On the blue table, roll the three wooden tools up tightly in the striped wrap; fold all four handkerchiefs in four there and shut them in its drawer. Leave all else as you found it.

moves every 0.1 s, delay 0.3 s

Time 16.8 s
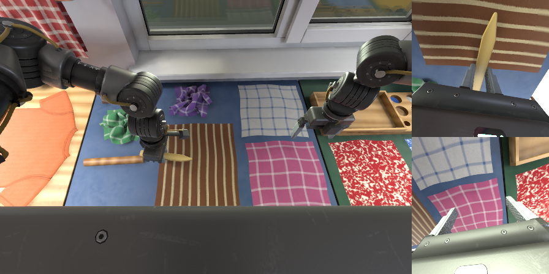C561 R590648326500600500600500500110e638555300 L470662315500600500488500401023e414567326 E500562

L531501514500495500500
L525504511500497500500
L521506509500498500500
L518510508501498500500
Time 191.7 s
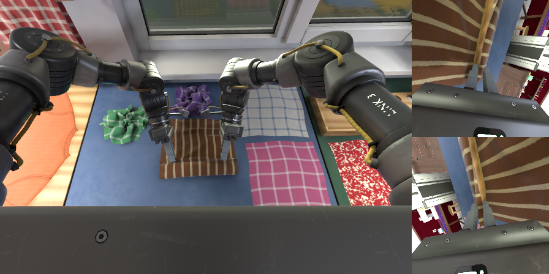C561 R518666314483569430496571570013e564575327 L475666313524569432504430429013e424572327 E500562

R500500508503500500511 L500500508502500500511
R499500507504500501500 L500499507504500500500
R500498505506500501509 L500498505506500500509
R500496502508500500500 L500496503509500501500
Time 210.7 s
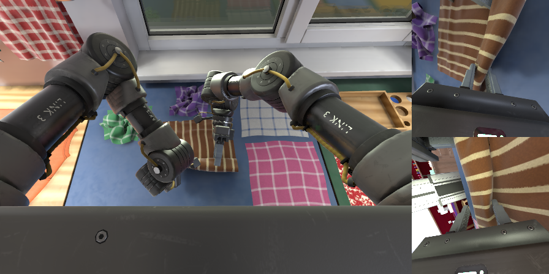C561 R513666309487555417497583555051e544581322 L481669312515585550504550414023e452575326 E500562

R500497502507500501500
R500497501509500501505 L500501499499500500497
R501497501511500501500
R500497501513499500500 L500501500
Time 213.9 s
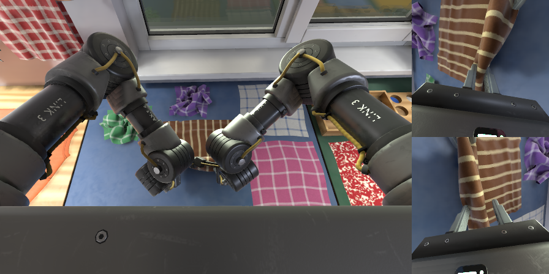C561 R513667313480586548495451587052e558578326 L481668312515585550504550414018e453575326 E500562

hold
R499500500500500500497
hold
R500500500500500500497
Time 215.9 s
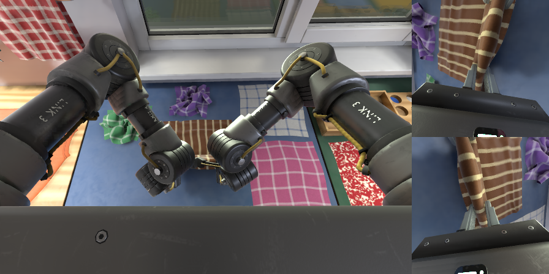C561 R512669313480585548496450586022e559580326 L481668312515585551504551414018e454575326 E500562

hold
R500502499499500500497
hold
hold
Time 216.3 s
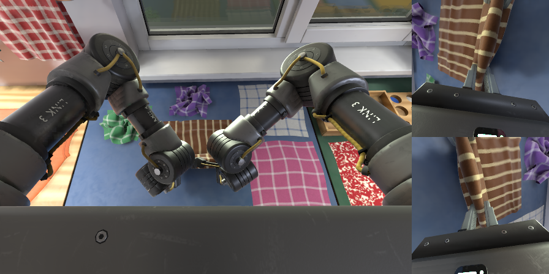C561 R512668314480585549496449586018e559580326 L481668312515585551504551414018e453575326 E500562

hold
hold
hold
hold
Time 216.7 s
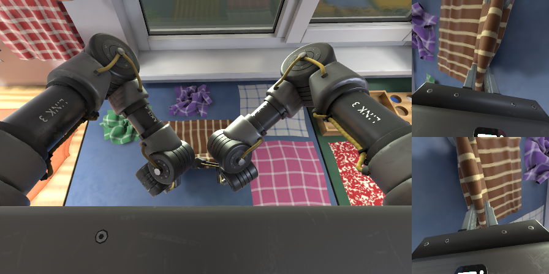C561 R512668314480585549496449586018e559580326 L481668312515585551504551414018e453575326 E500562

hold
hold
hold
hold
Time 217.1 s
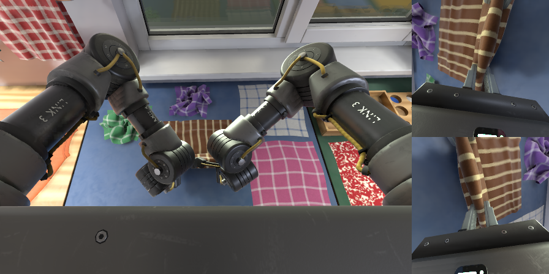C561 R512668314480585549496449586018e559580326 L481668312515585551504551414018e453575326 E500562

hold
hold
hold
hold
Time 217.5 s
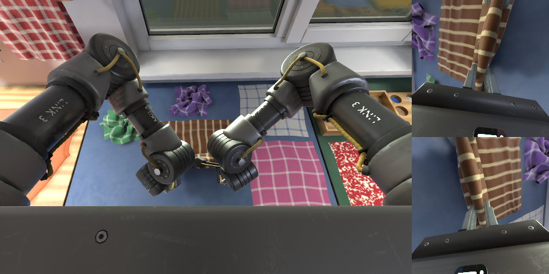C561 R513668314480585549496449586018e559580326 L481668312515585551504551414018e453575326 E500562

hold
hold
hold
hold
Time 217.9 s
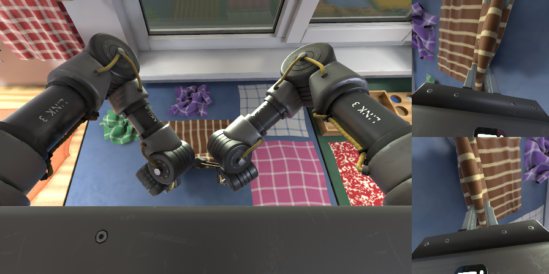C561 R513668314480585549496449586018e559580326 L481668312515585551504551414018e453575326 E500562

hold
hold
hold
R499501499499500500512 L499501499499500500512
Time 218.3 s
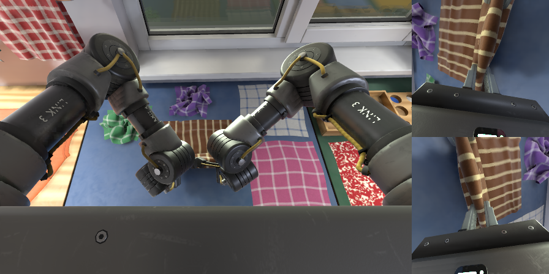C561 R513668314480585549496449586018e559580326 L481668312515585551504551414018e453575326 E500562

R499500498499500500522 L499500499499500500522
L500499499
R500498498500500500509 L500497499500500500514
R501495498500500500500e492492501 L501495497e511495500
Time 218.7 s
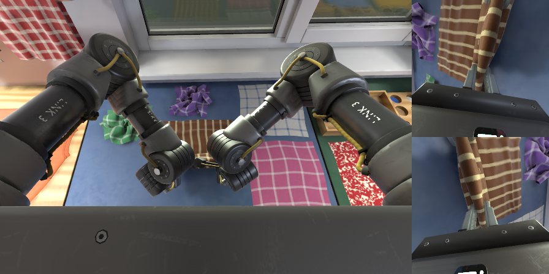C561 R512668313480585549496450586025e559580326 L481668312515585550505550414020e453575326 E500562

R501493497e488488502 L500493496e515492500
R500491496498500499500e489487502 L500491496499500500500e514489500
R499490495498500499503e491489502 L500490496498500500503e510489502
R500489495497500500500e492486502 L500489495497500500500e507485502
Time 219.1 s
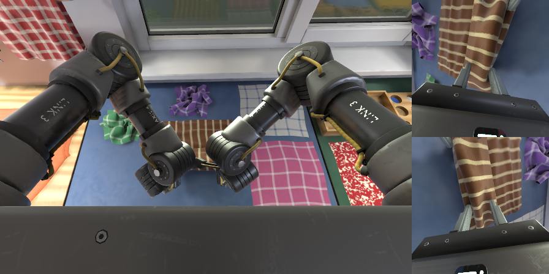C561 R513667312480585548496450586041e557579325 L481667311515585550504550413041e455575326 E500562

R500490495497500500500e493484503 L500490495497500500500e506484502
R501492496497500500500e498487503 L500492496497500500500
R500494497496500500505 L500494496496500500505
R503497497495499501500 L497497497495500498500
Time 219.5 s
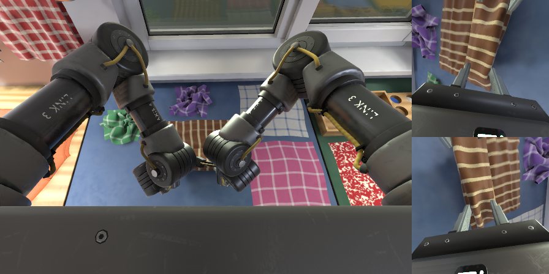C561 R513664311480587546495453588044e553574326 L481663309515587547505547412044e459570326 E500562

R507499499495499503503 L493499498495501496503
R514500499494498505500 L487501498494502494500
R518500499492498506503 L482500497493503493503
R523499499491497507500 L477499498492503491500e369516474
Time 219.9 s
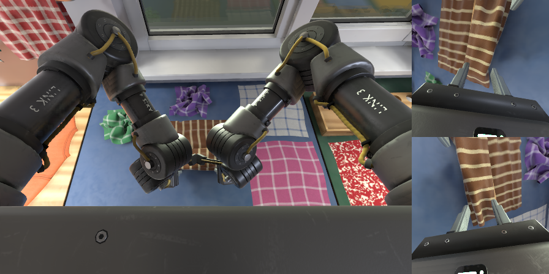C561 R513661309479589541495458590052e555570328 L480661308516589543505543410052e455566328 E500562

R526499499490497509504 L474498498492503490504e372516457
R527499499490497509500 L473498498492503489500e388513446
R528499500490497510503 L474498498491503489503e408508444
R525499500491497510500 L476498498491503489500
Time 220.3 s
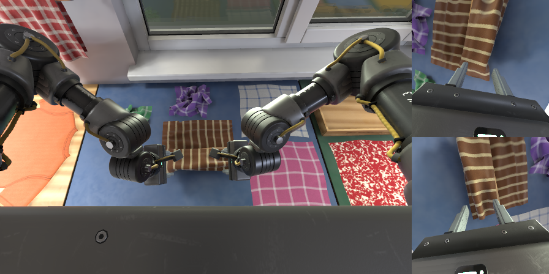C561 R521661309471591530496467594059e583573326 L473661307526591533506533406059e416570325 E500562

R523499500491497509505 L477499499492503490505
R519502500491498509500 L480501500493503490500
R517504501491499510506 L483504500493502489506
R516507502492499510500 L484507501493501489500
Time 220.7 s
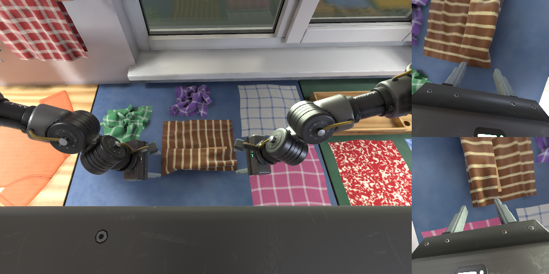C561 R531661309458589517495479598067e616575315 L463661306539590521506520402067e380573307 E500562

R516510503492499510505 L485510501493500489505
R514512503493499510500 L486512502493501489500
R513512503493499510506 L487512502494501490506
R510510503494499508500 L489510502495501492500
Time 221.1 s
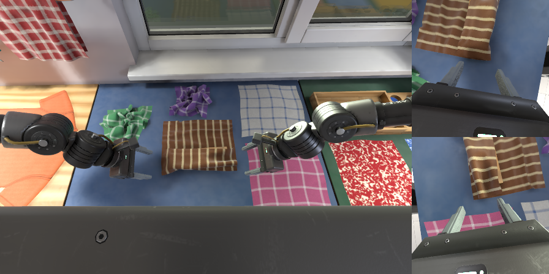C561 R538663310447585506495490599078e630575304 L456663307552585512506510401078e366572294 E500562

R508508502495500506500 L491507501496500494500
R504504501 L495504501498500496500
L498502500
hold
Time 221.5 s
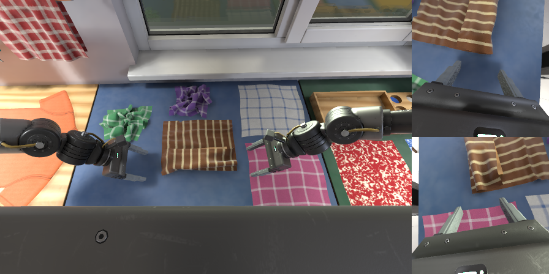C561 R542667311437578498494499600084e635577297 L451667307562578505505502400084e362573287 E500562

R500500500500500500500
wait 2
R500500501 L500500501
R500500502e498497503 L500500502 B498500500
R500500504 L500500505 B496500500
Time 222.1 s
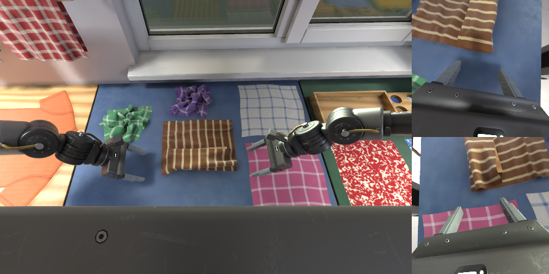C561 R543668311436577497495500600084e636578296 L451668307564577504505500400084e362574286 E500562

R500500506 L500500506 B493500500
R500500508 L500500508 B491500500
R500500510 L501499510 B489500500
R500500512 L501499512 B488500500
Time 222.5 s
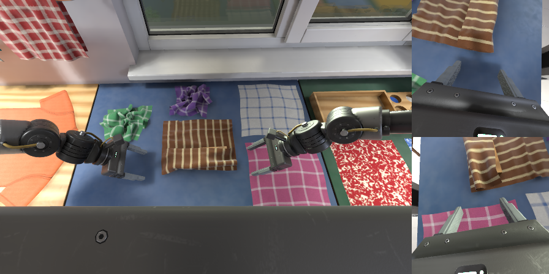C561 R543668312436577497495500600084e636577297 L451668308564577504505500400084e362574286 E500562

R500500514 L500500514 B487500500
R500499515 L499500515 B485500499
R500499516 L500500516e506497510 B484500499
R501500516 L501500516 B484500500
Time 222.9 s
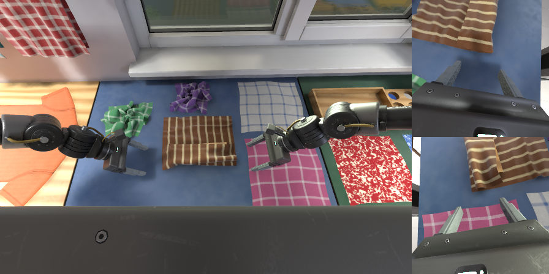C561 R543668316436577497495500600084e634577299 L451668313564576504505500400084e363574289 E500562

R500500517 L500500517 B483500500
R500500517 L499500517 B483500500
R499500517 L500500517 B483500499
R500500516 L500499515 B484500500
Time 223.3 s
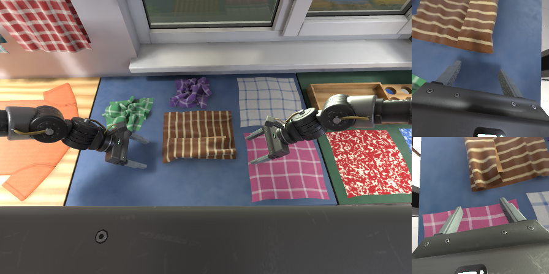C561 R543668323436577497495500600084e632577302 L451668319564577504505500400084e365573293 E500562

R500500515 L500500515 B485500500
R500500514 L500500514 B486500500
R500500512e494496507 L500500513 B488500499
R500500512 L500500512 B489500500
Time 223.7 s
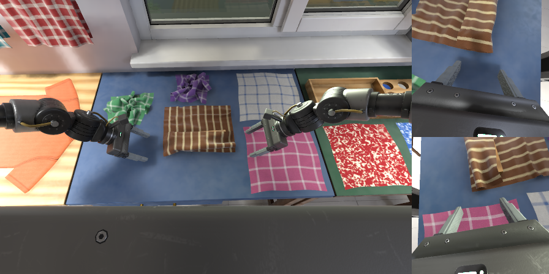C561 R543668330436577497495500600084e630576304 L451668326564576504505500400084e368573295 E500562

R500499509 L500500509 B491500500
R500500507 L500500507 B493500500
R500500504 L500500505 B495500500
R500500503
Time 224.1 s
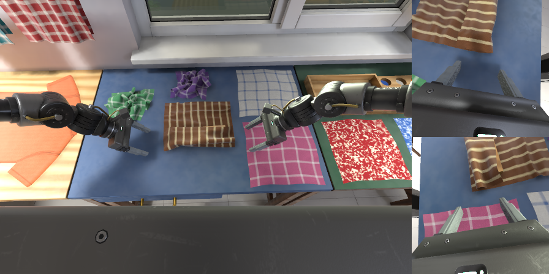C561 R543668334436577497495500600084e627575306 L451668331564577504505500400084e369572297 E500562

hold
hold
hold
hold
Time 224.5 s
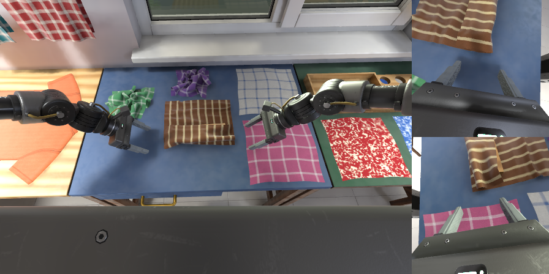C561 R543668336436577497495500600084e626575307 L451668332564577504505500400084e370572298 E500562

R500499500500500500497 L501499500500500500497
R497495502500500498500 L503496502500500502500
R493491504500500495500 L506492504500500505497
R490487505501500493500 L508488506500500507500
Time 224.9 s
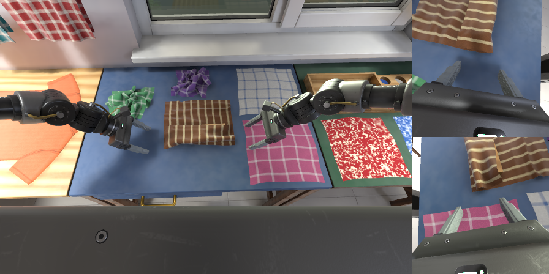C561 R543668336436577497495500600084e626575307 L451668332564577504505500400084e370572298 E500562

R488485506501500492497 L509486507499500508497
R488484506501500491500 L511486507499501509500
R486485507500500491497 L512487507499501509497
R486489507500501491500 L513490508500501509500
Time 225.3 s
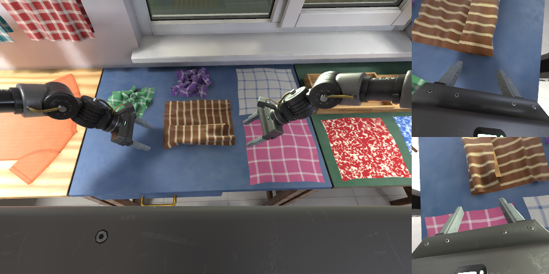C561 R540664337441581497495500600078e624572309 L453664334559581504506501400075e372570300 E500562

R485493507500501491497 L513493508500500510497
R483497506500500490500 L514497508499500510500
R482500507501500490497 L516500508499500510497
R479502508501500489500 L519503509499500511500
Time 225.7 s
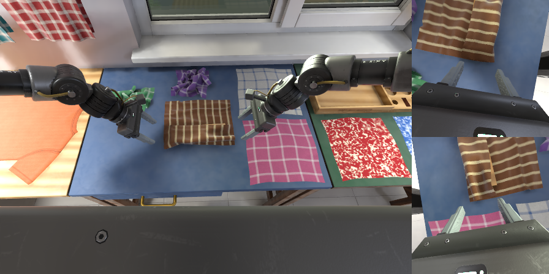C561 R535659340451587498496500600072e617567316 L458660337549587503504500400069e378565307 E500562

R478503508501500488497 L522503509500500512497
R476502508501500488500e450491518 L523502510500500512500e545493525
R477503507500500489497e450492515 L522503509500500511497e547492523
R477503506500500489500 L521502509499500511500e548494520
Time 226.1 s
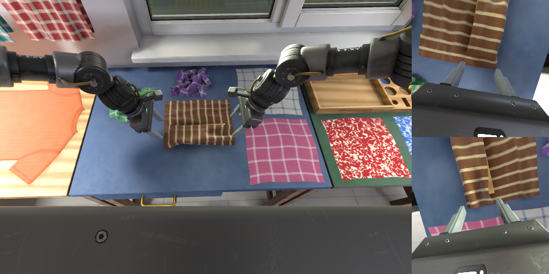C561 R528659343464593499496500600066e605564323 L465660340536593501505500400063e389563316 E500562

R480502506501500490497 L519502508499500510497e542495515
R484502505501500492500 L516501507500500508500
R487502504501500494497 L513502505500500506497
R493501502500500496500 L507500502500500504500
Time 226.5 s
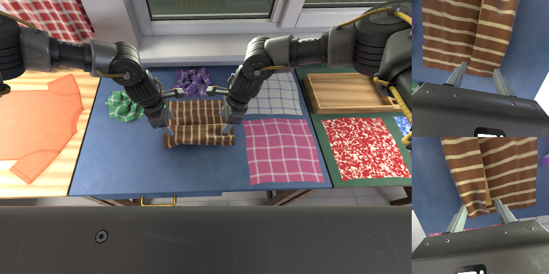C561 R518660346479598499496500600060e585561329 L473661344521598501505500400057e407560325 E500562

R497500500500500498497 L503500501500500502497
hold
R500499500500500500497 L500500500500500500497
hold
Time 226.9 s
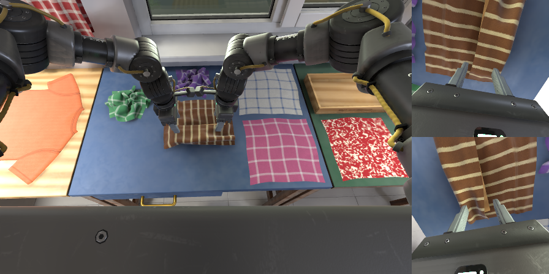C561 R514661347486599499496500600054e574560330 L477661346514599500505500400051e419559328 E500562

R500500500500500501497 L500500500500500500497
hold
R500500500500500500497
R501501500500500498500
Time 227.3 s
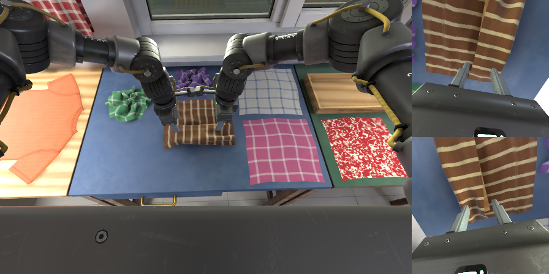C561 R514660347486599499496500600048e573560330 L477661346514599500505500400045e419559328 E500562

R504505501500500496496
R506508501501500495500
R507509501501500494496
R507510501500500494500
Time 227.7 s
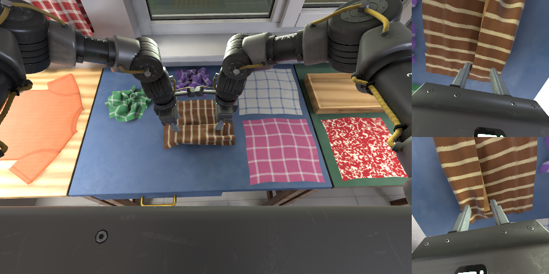C561 R514661347487599499496500600041e573560330 L477661346513599501504500400045e419559328 E500562

R505510501500500495496
R503510500500500496500
R502509500500500497496
R502508500500500497500
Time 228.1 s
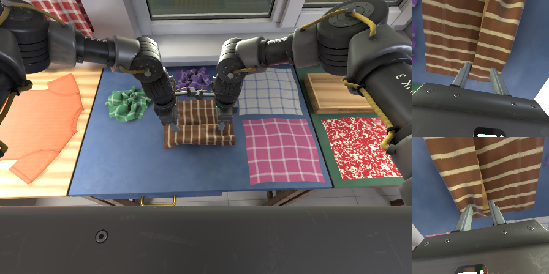C561 R517665348495600500496500600033e569562330 L477661346513599501504500400045e419559328 E500562

R502507500
R501505499501500499496
hold
R500500499500500500496
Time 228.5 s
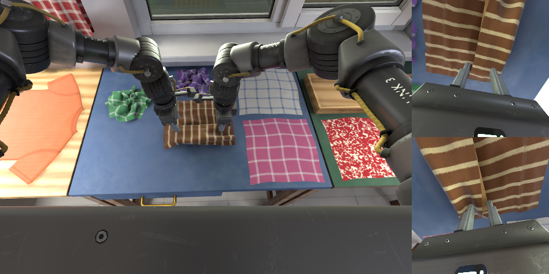C561 R518668348499600500496500600029e566564330 L477661346513599501504500400045e419559328 E500562

R500500498
R500500498500500500496
hold
R500499499500500500496
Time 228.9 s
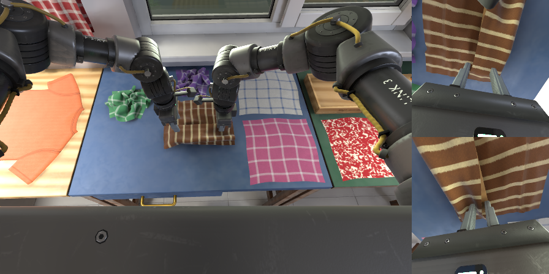C561 R518669348500600500496500600021e565565330 L477661346513599501504500400045e419559328 E500562

R500499498
R500500498500500500497
hold
R500500500500500500497
